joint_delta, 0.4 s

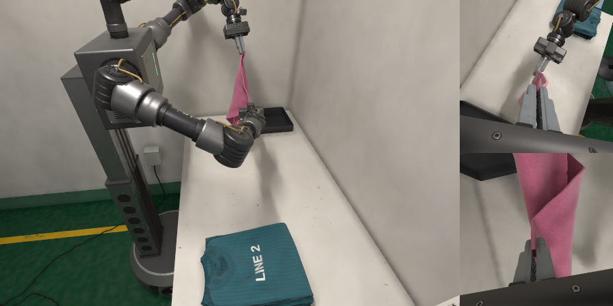R joints 65 23 -93 91 -6 12 60, 535 95 332, 9 97 -21, -100 8 -5, 3. L joints 121 50 -96 112 -60 28 -91, 514 194 573, 18 -56 -81, -97 -22 -6, 4. Torso joints 926. Base. Camera 331 -945 875, 8 79 -61, 99 -12 -3

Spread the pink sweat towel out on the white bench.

R555528494551446423515498 L494510505511502444564496 B500500500
